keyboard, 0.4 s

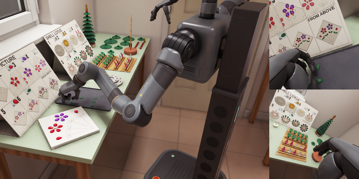R 170 359 1471, 0 100 -1, -83 0 55, 96, tips 17 -13 122, 29 106 123, 6 107 125, -18 107 121. L -315 670 1026, -3 99 14, 99 1 12, 6, tips 17 -30 108, 25 -62 109, 6 -44 75, -13 -40 67. Camera 1455, 1 50 86, 100 -3 0

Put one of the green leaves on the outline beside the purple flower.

L> d1 f17 w1 q1
